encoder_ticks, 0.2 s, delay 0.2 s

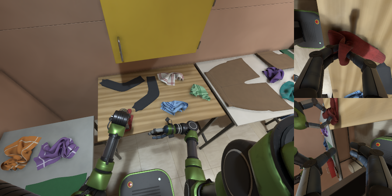R joints 19 -11 89 99 -108 81, 367 -86 843, 5 88 -47, -2 -47 -88, 34, tips 0 -26 145, 12 25 147, -12 25 146. L joints -24 -4 109 -16 -69 -156, 471 75 821, -1 0 -100, 100 -1 -1, 5, tips 0 10 143, 12 -12 146, -12 -12 146. Torso joints 626. Base. Head -9 54. Camera 104 -11 1622, 57 -9 -81, -15 -99 0
2266,1919,3066,3173,817,2971,34,0,-26,145,12,25,147,-12,25,146,1774,2002,3293,1872,1265,275,5,0,10,143,12,-12,146,-12,-12,146,626,0,0,2048,1949,2668

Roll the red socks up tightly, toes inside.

2266,1919,3066,3173,817,2971,34,0,-26,145,12,25,147,-12,26,146,1801,2073,3242,1939,1123,230,0,0,4,141,12,-5,144,-12,-6,143,626,0,0,2048,1949,2667
